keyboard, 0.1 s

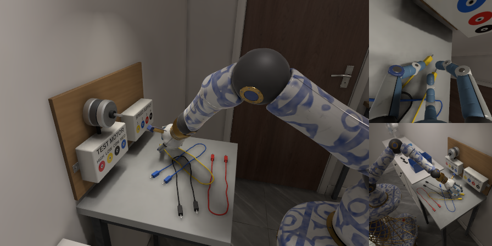R -69 463 778, -34 68 65, 58 -39 71, 25, tips 0 -21 146, 18 10 147, -18 10 147. Camera 505, 1 43 90, 100 -2 0

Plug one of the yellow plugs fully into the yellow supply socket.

> a4 f5 w5
